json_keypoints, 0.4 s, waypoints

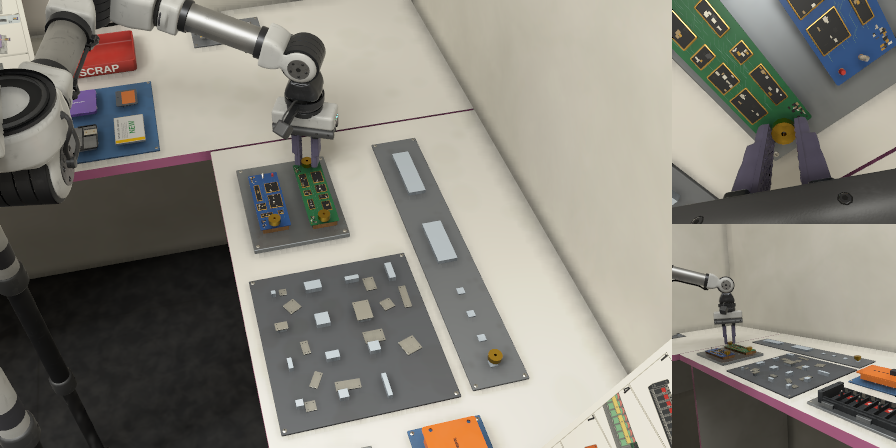R 678 198 36, 0 0 -100, -87 50 0, 20. Base. Camera 389 -861 1018, 21 65 -73, 95 -31 0
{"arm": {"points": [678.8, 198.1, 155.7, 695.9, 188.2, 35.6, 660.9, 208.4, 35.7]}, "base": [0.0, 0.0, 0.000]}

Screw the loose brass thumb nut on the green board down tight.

{"arm": {"points": [678.5, 197.1, 155.8, 681.9, 187.9, 35.8, 674.6, 207.0, 35.9]}, "base": [-0.1, 0.1, 0.000]}
